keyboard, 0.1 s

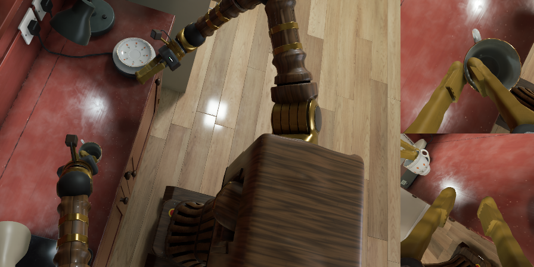R -32 880 504, -74 40 -54, -16 68 72, 30. L -184 888 235, -16 83 54, 89 -11 44, 3. Camera 1037, 16 93 34, 99 -17 0

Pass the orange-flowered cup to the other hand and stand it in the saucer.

R> a3 r3 s9 i2 q3 j1 L> d2 w4 e2 x3
